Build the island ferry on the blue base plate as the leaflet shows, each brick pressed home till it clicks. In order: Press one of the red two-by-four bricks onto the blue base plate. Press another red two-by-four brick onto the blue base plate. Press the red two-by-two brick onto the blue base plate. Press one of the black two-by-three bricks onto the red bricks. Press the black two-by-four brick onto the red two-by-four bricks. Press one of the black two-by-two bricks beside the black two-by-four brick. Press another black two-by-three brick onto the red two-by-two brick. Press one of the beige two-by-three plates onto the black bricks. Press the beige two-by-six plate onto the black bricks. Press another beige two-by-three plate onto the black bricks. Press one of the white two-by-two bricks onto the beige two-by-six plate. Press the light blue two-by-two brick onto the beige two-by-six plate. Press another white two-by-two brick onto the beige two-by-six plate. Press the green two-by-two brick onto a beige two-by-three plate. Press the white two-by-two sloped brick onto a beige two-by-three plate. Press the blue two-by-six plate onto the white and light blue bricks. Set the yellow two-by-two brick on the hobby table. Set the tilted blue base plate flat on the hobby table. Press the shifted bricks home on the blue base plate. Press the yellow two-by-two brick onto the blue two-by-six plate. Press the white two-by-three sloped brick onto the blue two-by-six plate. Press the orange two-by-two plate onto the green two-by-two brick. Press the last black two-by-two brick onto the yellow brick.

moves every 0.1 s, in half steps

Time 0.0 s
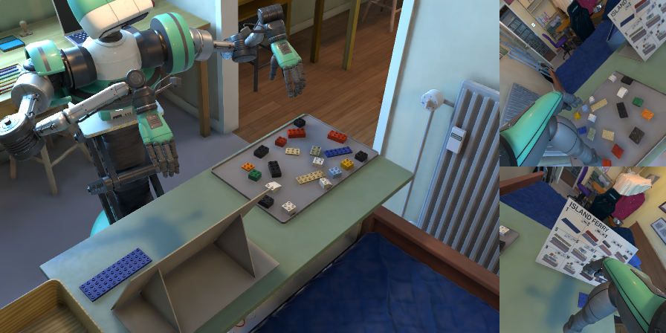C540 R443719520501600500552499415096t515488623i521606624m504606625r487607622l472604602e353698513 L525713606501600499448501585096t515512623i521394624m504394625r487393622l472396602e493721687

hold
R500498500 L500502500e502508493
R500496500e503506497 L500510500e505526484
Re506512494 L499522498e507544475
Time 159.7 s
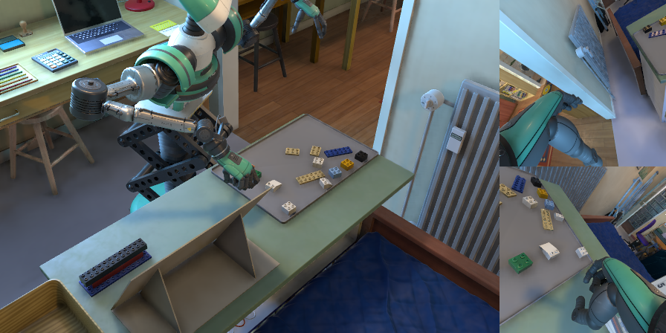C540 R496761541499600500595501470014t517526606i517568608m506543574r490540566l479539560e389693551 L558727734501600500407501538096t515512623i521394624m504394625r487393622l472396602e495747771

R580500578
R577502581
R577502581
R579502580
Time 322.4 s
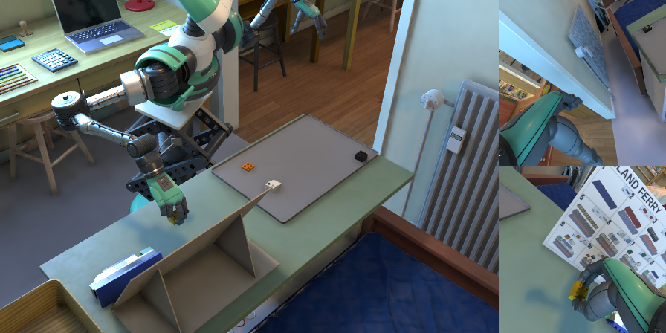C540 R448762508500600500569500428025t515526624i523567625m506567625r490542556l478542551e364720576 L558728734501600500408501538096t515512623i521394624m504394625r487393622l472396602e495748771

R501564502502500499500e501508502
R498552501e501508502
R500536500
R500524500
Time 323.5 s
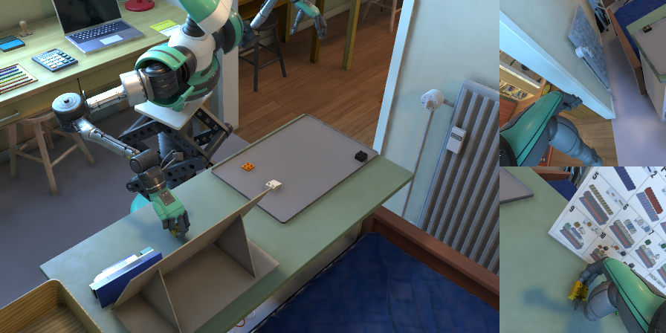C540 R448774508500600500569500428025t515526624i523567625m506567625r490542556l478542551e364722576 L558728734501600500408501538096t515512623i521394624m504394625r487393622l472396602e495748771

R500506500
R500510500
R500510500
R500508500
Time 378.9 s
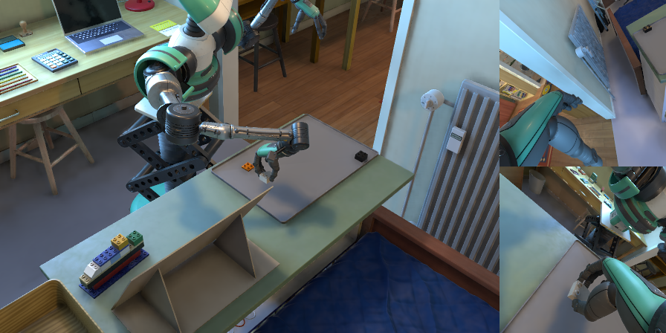C540 R513762556500600500429501570025t515525624i523566625m505565626r491540561l479539555e452705540 L558728734501600500408501538096t515512623i521394624m504394625r487393622l472396602e495748771

R462484486500538500500e437492484
R467490489500540500500r499500497l500501498
R470492490500540500500
R470492490502538499500
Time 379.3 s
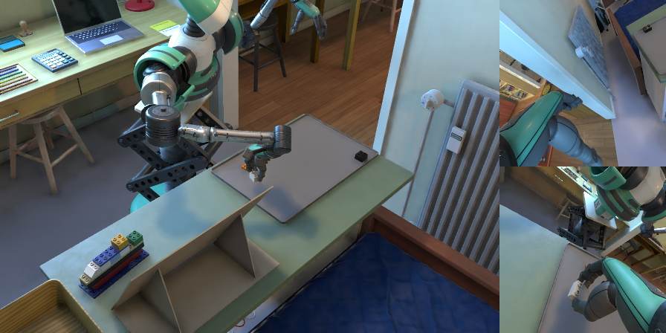C540 R505760553500600499452501588025t515526624i523566625m505566626r490540558l479540553e439705537 L558728734501600500408501538096t515512623i521394624m504394625r487393622l472396602e495748771

R469492488502538499500r500501499l500501499
R469494488501538502500
R470494490501538502500
R470494490500538500500t502533487r500501499l500501499
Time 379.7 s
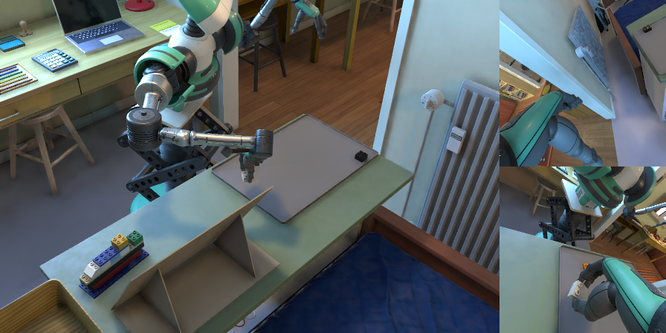C540 R498758551500600500479500598025t515526624i523566625m505566626r490541557l478541552e426707537 L558728734501600500408501538096t515512623i521394624m504394625r487393622l472396602e495748771

R469494488500540500500
R469494488500540500500
R469494488500538500500r500502499
R471494488500538500500
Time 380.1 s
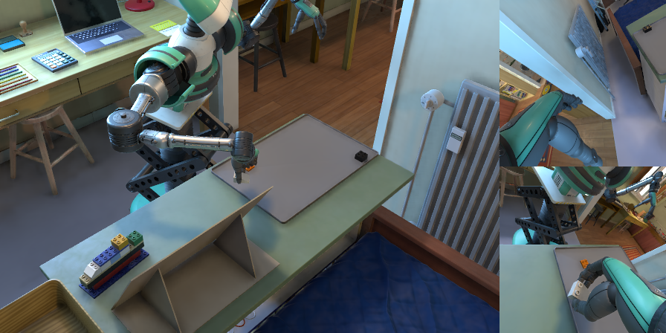C540 R492757548500600500508500600025t515526624i523566625m505566626r490542556l478542551e413710538 L558728734501600500408501538096t515512623i521394624m504394625r487393622l472396602e495748771

R471494486500538500500
R471494486500538500500
R471494486500538500500
R473494485500538500500e447520525
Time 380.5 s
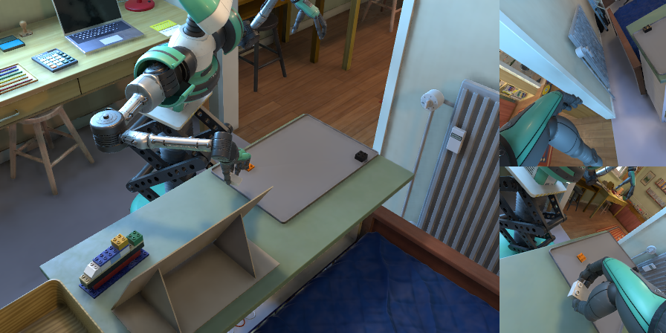C540 R486756545500600500537500593025t515526624i523566625m505566626r490543556l478542551e401713542 L558728734501600500408501538096t515512623i521394624m504394625r487393622l472396602e495748771

R472494483500538500500e449524526
R472496483500538500500
R472494483500538500500
R472494483498540501500
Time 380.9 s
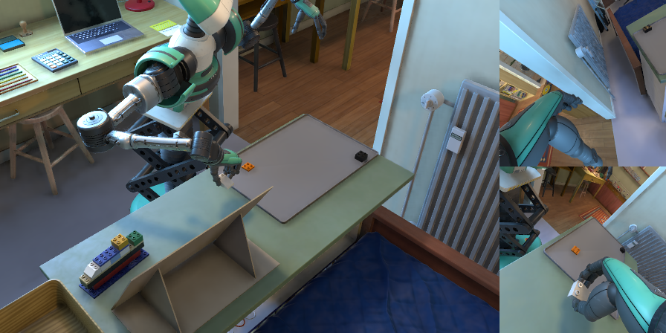C540 R480755542500600500562499579025t515526624i523566625m505566626r490543556l478542551e390718548 L558728734501600500408501538096t515512623i521394624m504394625r487393622l472396602e495748771

R474494483498538501500
R474496483500538500500
R475496480500538500500e466516531
R473496481500538500500e468516531
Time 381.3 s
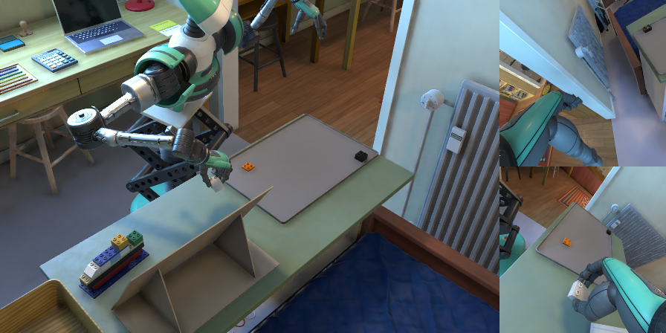C540 R474754538500600500582500557025t515526624i523566625m505566626r490543556l478542551e381721554 L558728734501600500408501538096t515512623i521394624m504394625r487393622l472396602e495748771

R475494480500538500500e466514533
R475494480498538501500t501532488m501482492e470508530
R475494480498538501500e472508532
R475496480500538500500e474508531
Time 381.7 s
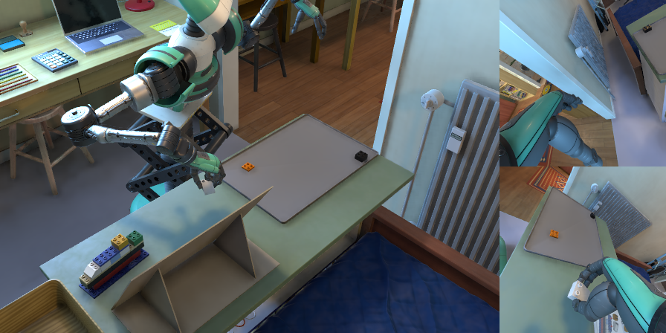C540 R468753534500600500595500532025t514526624i524566625m507566626r490543556l478542551e375723561 L558728734501600500408501538096t515512623i521394624m504394625r487393622l472396602e495748771

R477494480500540500500e476506530
R475496478500540500500
R477496478498538501500
R477496478498538501500t504533488
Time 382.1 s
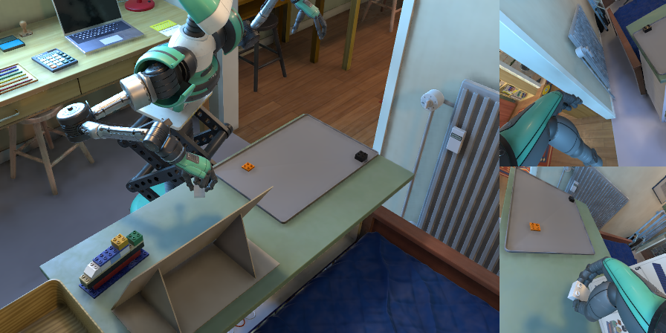C540 R463752529500600500600500503025t514526624i524566625m508566626r490543556l478542551e370724568 L558728734501600500408501538096t515512623i521394624m504394625r487393622l472396602e495748771

R477494478500538500500
R477496478500538500500e486504523
R478496477498538501500
R478494477498538501500
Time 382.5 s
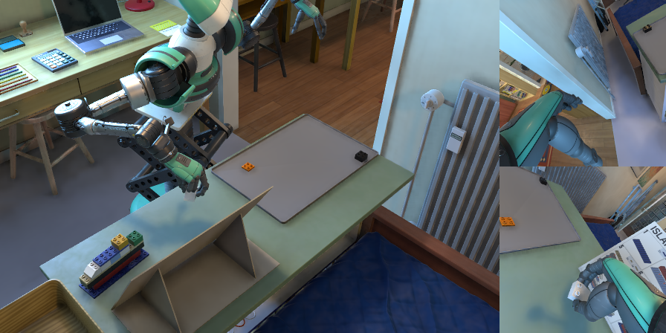C540 R458752524500600499597500474025t514525624i524566625m508566626r490543556l478542551e367724573 L558728734501600500408501538096t515512623i521394624m504394625r487393622l472396602e496748771

R478494475500538500500
R475496474500538500500
R469494466500538500500
R459492456498536501500t505533488e491496513
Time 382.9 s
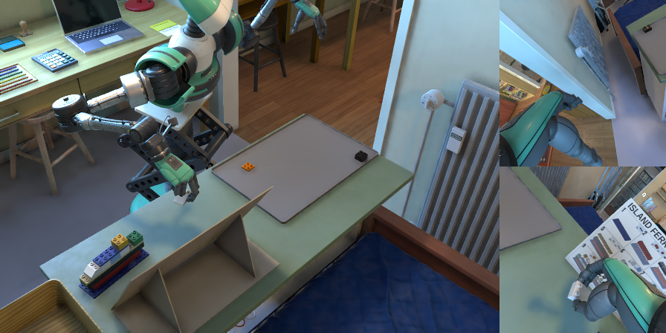C540 R452750518500600500585500448025t514525624i524566625m508566626r490543556l478542551e364722576 L558728734501600500408501538096t515512623i521394624m504394625r487393622l472396602e496748771

R444488440498526501500e496502507
R429488425500512500500e499504502
R423488419e503504495
R424486417e508502485
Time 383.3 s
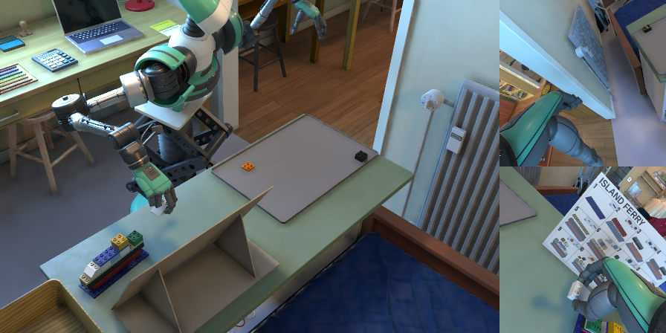C540 R438748503500600500578499438025t515525624i524566625m508566626r490543556l478542551e364722577 L558728734501600500408501538096t515512623i521394624m504394625r487393622l472396602e495748771

R425484418e512498478
R425486418e515494473
R425488418e519492467
R425492418e522490464
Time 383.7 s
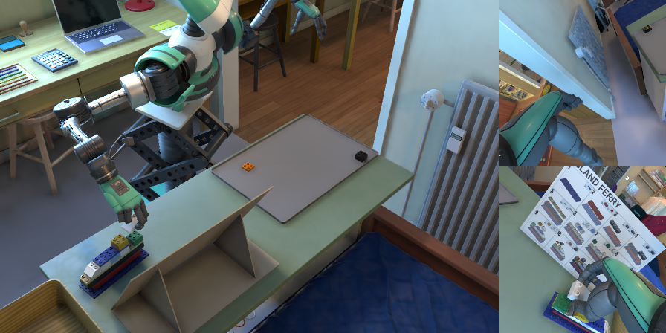C540 R422745485501600500578499438025t515525624i524566625m508566626r490543556l478542551e367721570 L558728734501600500408501538096t515512623i521394624m504394625r487393622l472396602e495748771

R429500424e526490461
R435508432e525490465
R454524453e518500478
R473538473
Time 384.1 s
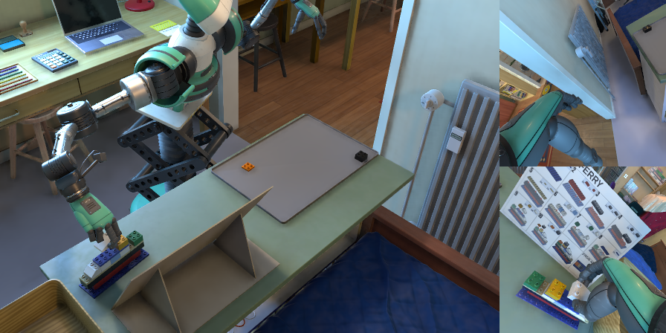C540 R409748471501600500579499438025t515525624i524566625m508566626r490543556l478542551e373720563 L558728734501600500408501538096t515512623i521394624m504394625r487393622l472396602e495748771

R490536488
R497528497
R500514500t505533487
hold
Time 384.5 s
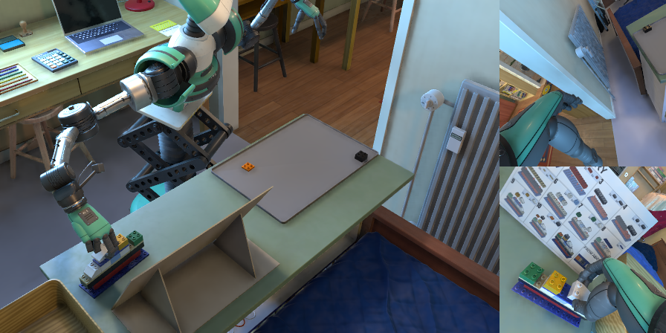C540 R407754470500600499578499438025t515525624i524566625m508566626r490543556l478542551e373721563 L558728734501600500408501538096t515512623i521394624m504394625r487393622l472396602e495748771

hold
hold
R497506503
R495510504498500499500
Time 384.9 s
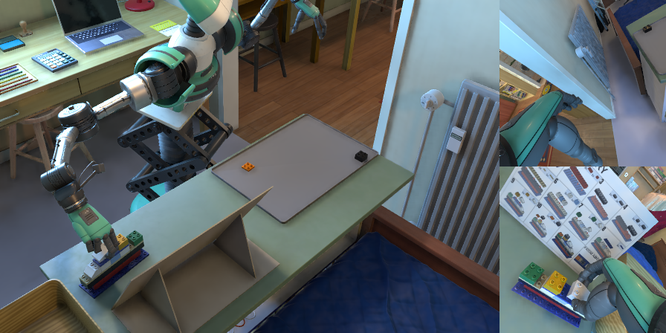C540 R407754470500600499578499438025t517525624i524566625m508566626r490543556l478542551e373721563 L558728734501600500408501538096t515512623i521394624m504394625r487393622l472396602e495748771

R497510503
R498506501
R500506500
R500506500
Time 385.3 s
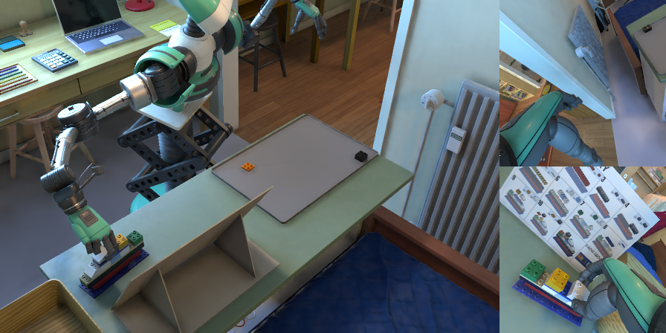C540 R407756470501600498578498438025t517525624i524566625m508566626r490543556l478542551e372722564 L558728734501600500408501538096t515512623i521394624m504394625r487393622l472396602e495748771

hold
hold
R500506500t505540482i497481493m497478489
R498510501t505542480i497480492m497477488
R498514501
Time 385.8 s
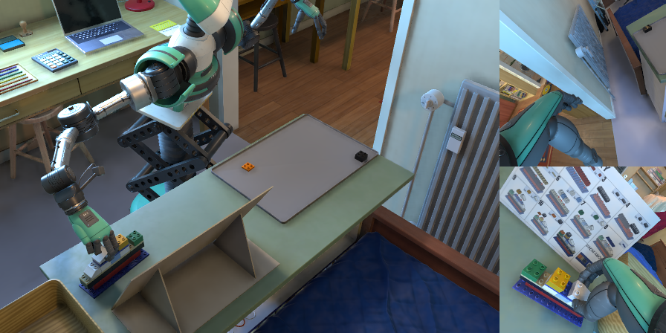C540 R407756470501600498579498438025t515526624i523566625m505566625r490543556l478542551e372723565 L558728734501600500408501538096t515512623i521394624m504394625r487393622l472396602e495748771

R498518501
R496520499
R496524499
R494526500m501479490
